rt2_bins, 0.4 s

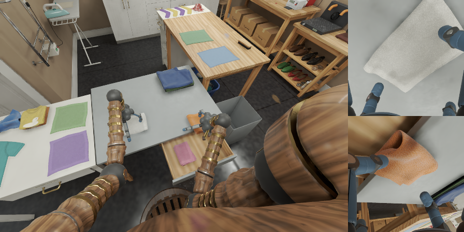R 526 -396 889, 50 0 -87, 87 1 50, 91, tips 0 -55 179, 146 0 158, 0 55 179, -146 0 158. L 712 102 886, 0 0 -100, 9 100 0, 150, tips 0 85 179, 144 0 160, 0 -85 179, -144 0 160. Base. Head -20 56. Camera 103 -25 1766, 52 -19 -83, -34 -94 0

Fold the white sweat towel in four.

0 103 131 124 128 83 128 136 128 128 128 128 128 128 128 128 128 128 128 128 128 128 125 128 128 128 59 128 128 128 128 128 128 128 128 128 128 128 128 128 128 128 128 128
